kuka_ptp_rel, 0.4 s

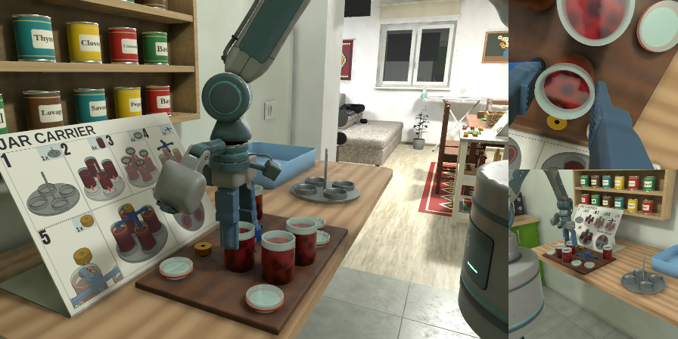R joints -13 46 102 0 32 21, 571 127 75, 0 0 -100, 14 99 0, 58. Torso joints 344. Base. Camera 346 700 361, 29 -92 -25, -95 -30 0

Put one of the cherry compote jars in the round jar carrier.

PTP_REL {A1 0.70, A2 -5.27, A3 0.90, A4 0.02, A5 4.33, A6 -0.72}
GRIP(43.8)
